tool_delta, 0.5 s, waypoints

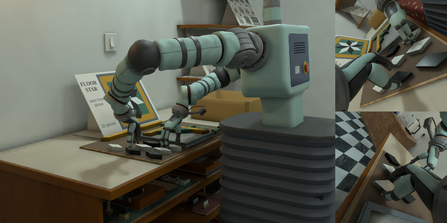R 15 393 1461, 0 100 0, -76 0 -65, 35, tips 13 15 104, 20 63 105, 6 63 105. L -123 372 1415, 0 100 0, -31 0 -95, 41, tips 13 -12 105, 19 -66 105, 5 -66 105. Base. Camera 423, 0 18 98, 100 0 0

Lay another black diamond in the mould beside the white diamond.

R500500500500500500477t501513498i500492499m500492499 L500500500500500500501t500500500i500499500m500500500 B500500500
